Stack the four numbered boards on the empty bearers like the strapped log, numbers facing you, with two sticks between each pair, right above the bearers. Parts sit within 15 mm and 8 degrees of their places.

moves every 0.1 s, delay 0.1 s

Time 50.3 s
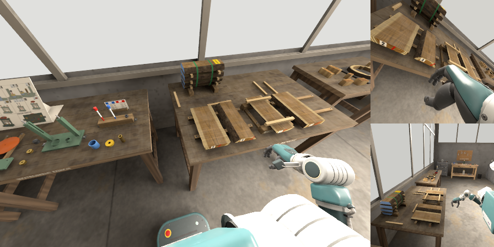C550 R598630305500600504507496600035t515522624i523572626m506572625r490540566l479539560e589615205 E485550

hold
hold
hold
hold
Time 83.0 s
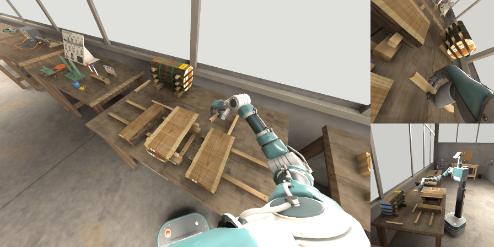C550 R550638385514597518430496571013t515532624i524560625m506560625r490542557l479540552e592605285 E485550

R479469497500518500500m500491496r500501499l500501499
R479469497500518500500
R479470497500518500500
R477473498501518500500
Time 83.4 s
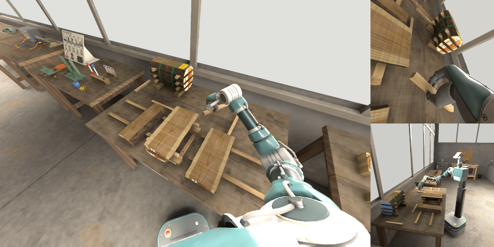C550 R541625384518597514452497588013t515532624i524560625m507560625r490543556l478542551e586606290 E485550

R474479497501518500500
R470485496500518500500
R468491496500518500500
R465496496500518499500
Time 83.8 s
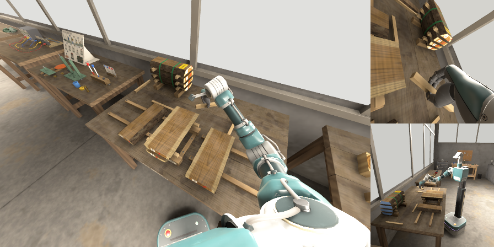C550 R531616382521598508477496597013t515532624i524560625m507560625r490543556l478542551e574606297 E485550

R464499495500518499500
R464500495500518500500
R464502496501518500500
R464504496501518500500
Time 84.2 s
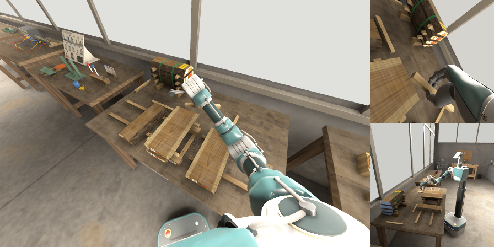C550 R516615380522597502505497600013t515532624i524560625m507560625r490543556l478542551e557607303 E485550

R465505496500517500500
R466506496500517500500
R467508495500517499500
R473510495500514499500
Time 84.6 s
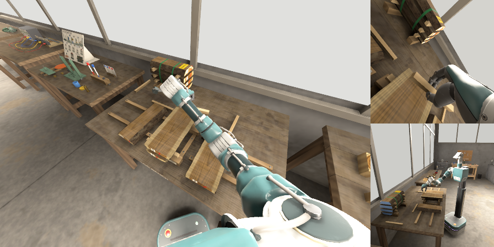C550 R501618378522598496531497595013t515532624i524560625m507560625r490543556l478542551e539606305 E485550

R479511496501511500500
R488512497501507500500
R494511497500504500500
R498508498
